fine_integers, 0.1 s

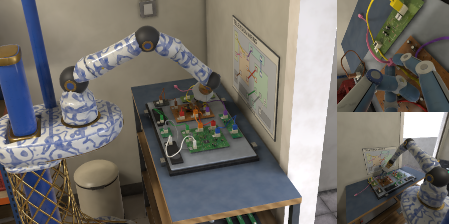R 580 113 75, -4 74 -67, 8 -66 -74, 18, tips 0 28 102, 11 2 148, -12 1 148. Base. Camera 104 -1693 1053, 16 86 -49, 97 -22 -6
58032,11339,7485,-22979,-1115,-1,1825,0,2829,10220,1128,182,14785,-1161,87,14829,0,0,0

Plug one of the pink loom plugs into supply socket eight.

58005,11440,7158,-22985,-1121,11,300,0,2825,10263,-140,-46,14223,67,-71,14280,1,4,1
